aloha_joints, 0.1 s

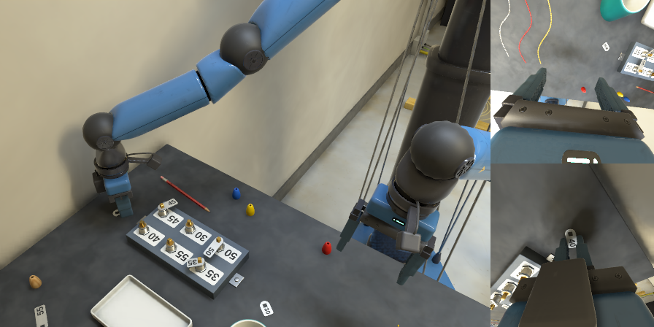R joints 46 46 28 0 -74 -1, 483 -636 862, 0 0 -100, -72 -70 0, 18. L joints -34 26 93 4 -107 -151, 518 -92 1027, 13 -16 -98, -12 -98 15, 94. Torso joints 768. Camera 968 -121 1602, -67 -29 -68, -40 92 0
[-0.586, 0.462, 1.617, 0.066, -1.873, -2.639, 1.00, 0.807, 0.810, 0.481, -0.001, -1.293, -0.009, 0.19, 0.768]

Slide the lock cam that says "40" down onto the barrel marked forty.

[-0.586, 0.462, 1.617, 0.066, -1.873, -2.639, 1.00, 0.806, 0.792, 0.533, -0.001, -1.327, -0.008, 0.00, 0.767]
